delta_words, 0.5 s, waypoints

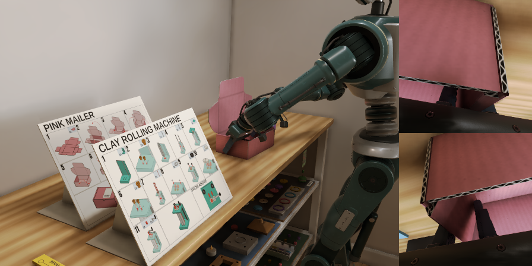R 247 527 1714, -43 84 33, -60 0 -80, 27. L 121 546 1556, -43 85 29, -60 -3 -80, 20. Base. Camera 570, 0 30 96, 100 -2 0

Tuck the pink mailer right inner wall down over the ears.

R right 2 down 14 away 8 tipaway 1 close 19 L right 2 down 10 near 2 tipaway 1 tipleft 1
